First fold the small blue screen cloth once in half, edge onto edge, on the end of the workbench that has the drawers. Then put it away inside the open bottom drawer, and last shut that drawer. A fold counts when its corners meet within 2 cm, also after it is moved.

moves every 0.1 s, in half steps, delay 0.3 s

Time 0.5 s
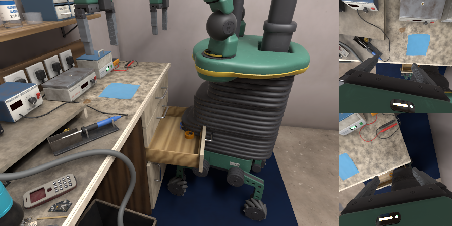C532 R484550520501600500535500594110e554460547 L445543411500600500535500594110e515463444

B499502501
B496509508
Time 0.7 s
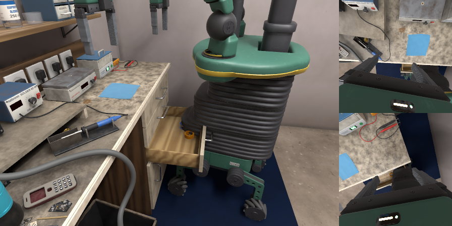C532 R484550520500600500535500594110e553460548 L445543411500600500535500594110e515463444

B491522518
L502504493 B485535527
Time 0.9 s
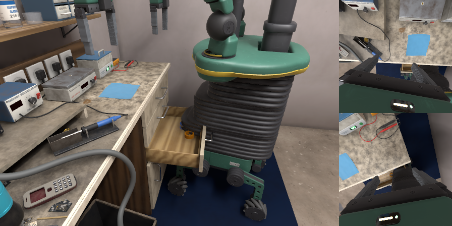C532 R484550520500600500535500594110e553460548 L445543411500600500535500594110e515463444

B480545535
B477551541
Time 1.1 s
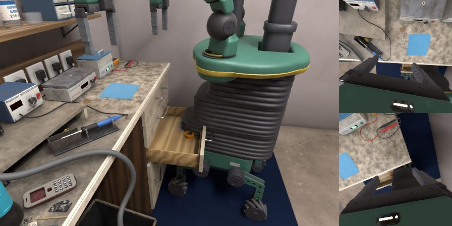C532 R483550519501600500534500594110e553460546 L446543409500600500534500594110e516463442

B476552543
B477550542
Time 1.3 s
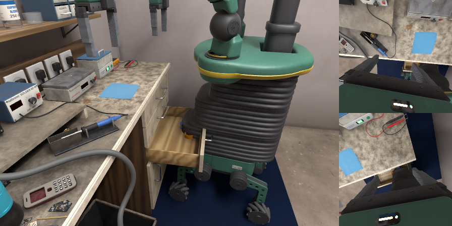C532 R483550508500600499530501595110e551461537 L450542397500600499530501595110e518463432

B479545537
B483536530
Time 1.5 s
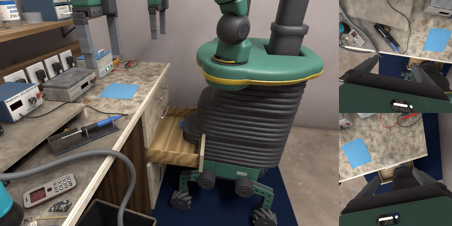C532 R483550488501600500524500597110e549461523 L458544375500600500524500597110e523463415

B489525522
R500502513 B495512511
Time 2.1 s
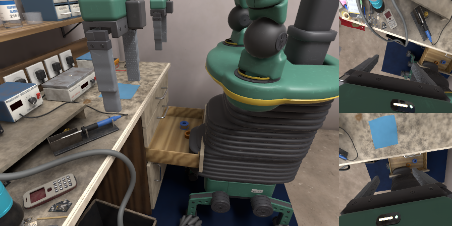C532 R488550448500600501511499599110e549460494 L478544333500600501511499599110e538462384

hold
hold
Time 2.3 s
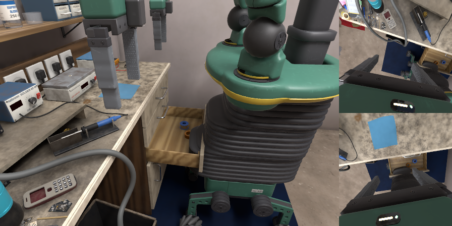C532 R488550451501600500511500599110e549460495 L477543336500600500511500599110e538462385

hold
hold
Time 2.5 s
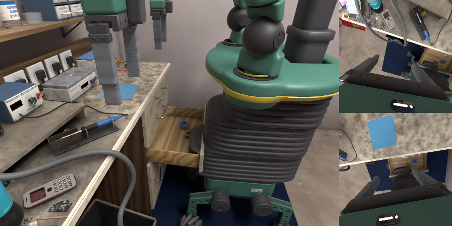C532 R488550451500600500511500599110e549460495 L477543336500600500511500599110e537463385

hold
R498506504500494500497 L500506516500506500497
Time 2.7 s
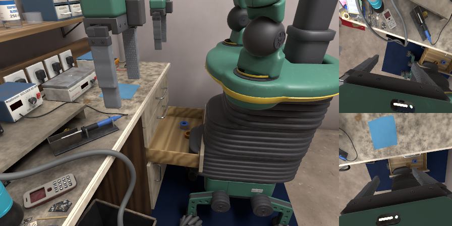C532 R488550450500600500511500599110e548461494 L477544335500600500511500599110e537463384

R493510504500488500492 L496512532500514500492
R488516505500480500500 L490518550500524500500
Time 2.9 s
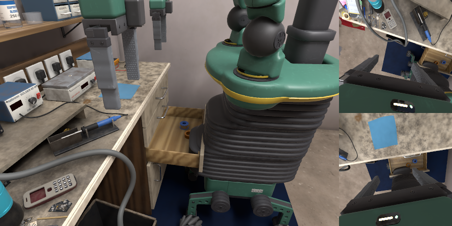C532 R488550450501600500511500599110e548461494 L477544335500600500511500599110e537463384

R486520509498474501493 L489524564500530500493
R484524509498470501500 L488528573500536500500
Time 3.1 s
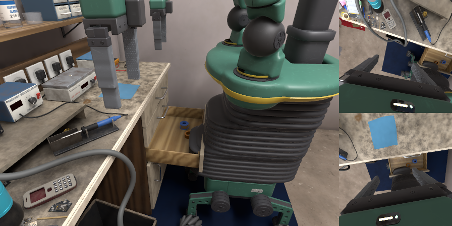C532 R488551450501600500509500600108e548461494 L477544336500600500513500599109e537463384

R482526510500468500494 L486528577500538500494
R479526510500466500500 L485530578500538500500
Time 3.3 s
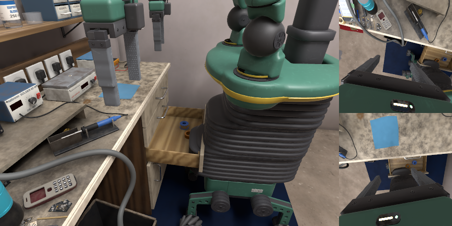C532 R486552450501600501502499600102e546461494 L476546341500600500521500598102e538462386

R479526510500466500493 L486532580501538502493
R481526508500466503500 L486530580501538502500
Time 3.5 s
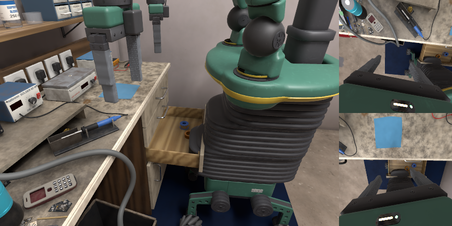C532 R484555451501600500491500600095e544462495 L474549348500600500534500594095e539461388

R481526508500466503494 L486528580500538500494
R481526508500466500500 L486530580500538500500
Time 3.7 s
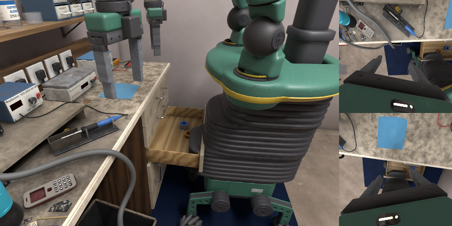C532 R482557452501600500478500598089e541463495 L472552357501600500547500588089e539461390

R479526510500466500493 L483532579501538502493
R479526510500466500500 L483530579501538502500
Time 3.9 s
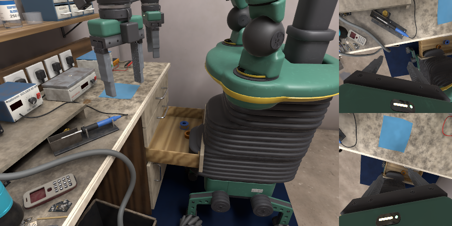C532 R479560453500600500466500594082e539464496 L470556365500600500559500581082e539461392

R479524510498466501493 L486530580500538500493
R479526510498466501500 L486530580500538500500
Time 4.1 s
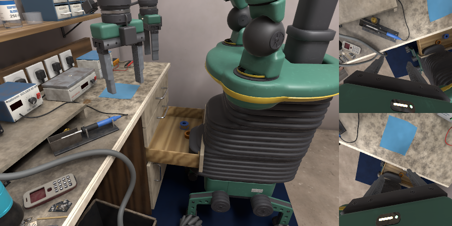C532 R477563453501600500454500589076e536466496 L469559374500600500570500571076e538461393

R479526510501466502494 L486530580501538502494
R481526508501466502500 L486530580501538502500
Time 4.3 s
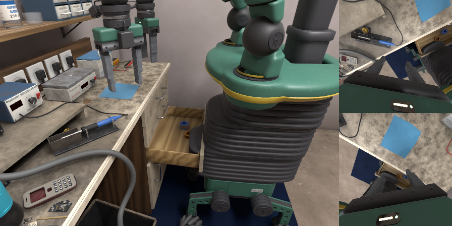C532 R475566454501600500443500582069e533468497 L466562382500600500580500560069e536461395

R481526508498466501493 L485530578501538502493
R481526508498466501500 L485530578500538500500
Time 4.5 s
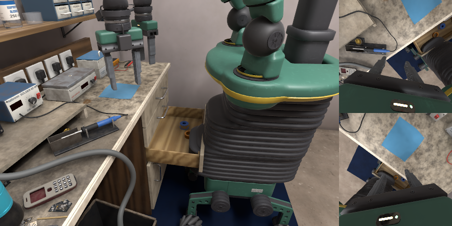C532 R472568455501600500433501574062e530469498 L464565391500600500588500548062e534462396

R481526508500466500494 L486530580500538500494
R479526510500466500500 L486532580501538502500
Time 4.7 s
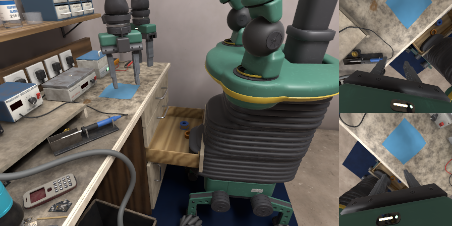C532 R470571456501600501424500565056e527471498 L463569399500600500594500535056e531463397

R479526510498466501494 L485530578501536502494
R481524508500468503500 L487528574501534502500
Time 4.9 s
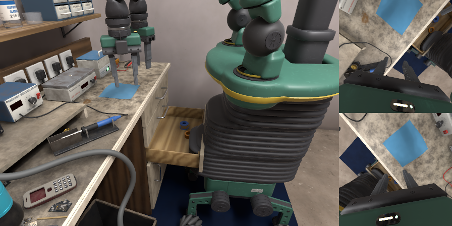C532 R467574457500600500416500554049e525473499 L461572407500600500598500521049e528465399

R485520507501474502500 L487526566501532502500
R490516503500480500500 L491520552501526502500
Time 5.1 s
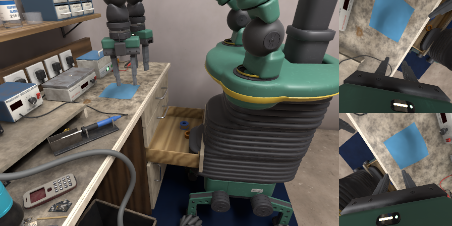C532 R465577457501600500410501543043e522476500 L459575416500600500600500507043e524467400

R493512504500486500500 L494514534500516500500
L499508517500508500500
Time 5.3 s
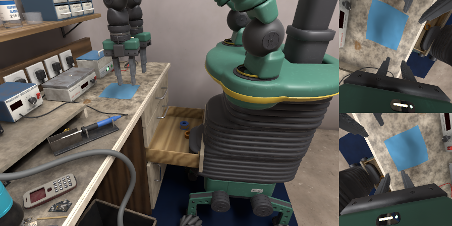C532 R463579458500600500405500531037e520478501 L457578424500600500600500494037e520469402

R501502502500498500497 L501502507501502502497
R503500500498500501497 L503500500501500502497
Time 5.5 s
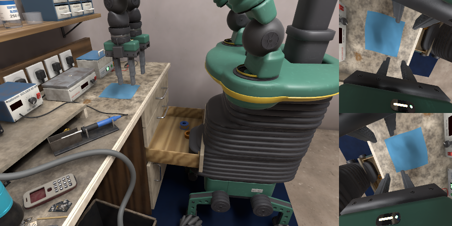C532 R461581459501600500403501523037e518479501 L455580430500600500599500484037e517471404

hold
R503502500500500500500
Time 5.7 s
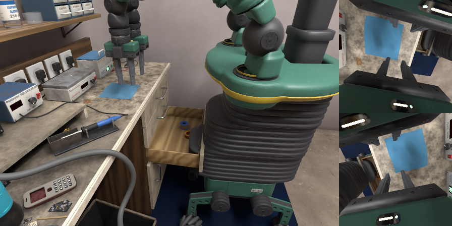C532 R460582459501600500402501521037e517480501 L455581432501600500598499480037e516472405

hold
hold
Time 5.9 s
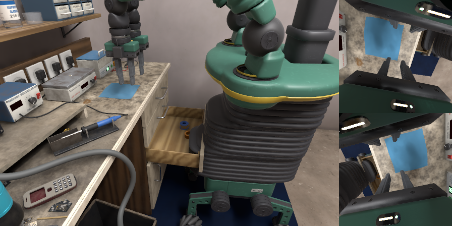C532 R460582459500600500402500520034e517480501 L455581432500600501598500480034e516472405

hold
hold
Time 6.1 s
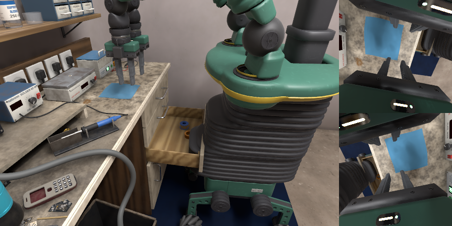C532 R461582459500600500402500520034e517480501 L455581432500600501598500480034e516472405

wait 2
R503500500 L503502500
hold
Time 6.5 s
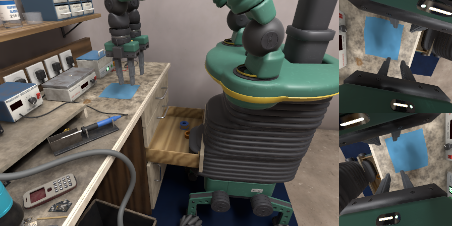C532 R461582459500600500402500520034e517480501 L455581432500600501598500480034e516472405

hold
R503502500
hold
R501510502 L501510502
R500526503501498502500 L503526503498498501500
R497542503500496503500 L503542503
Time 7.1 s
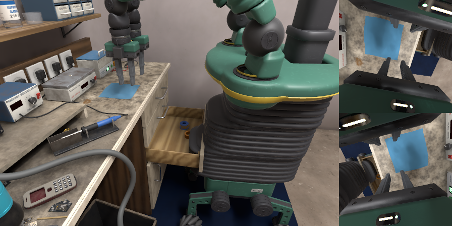C532 R461582459500600500402501520034e517480501 L455581432500600501598500480034e516472405

R495552504500494503500 L503552503500496503500
R497552505501496504500 L503552503500496503500
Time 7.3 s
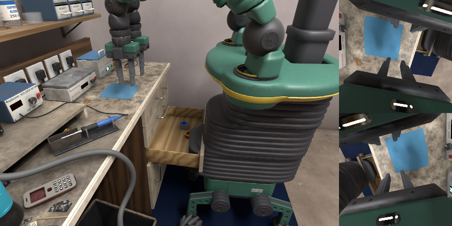C532 R461583459500600500402500520034e517480501 L455583432500600501598500480034e516472405

R498538504501496504500 L503544503500496503500
R500522503 L501530502
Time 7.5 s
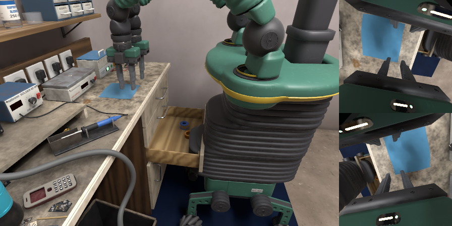C532 R460588459499600500402499518034e516482501 L455588432500600500598500481034e514473406

R501510502 L503518500
L501508502
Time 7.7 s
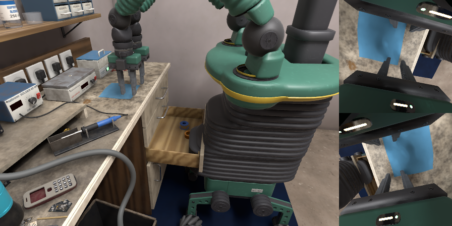C532 R460593460498600500401498517034e514484501 L455593433499600500599501483034e512475406

R501504502 L503508500
R501508502
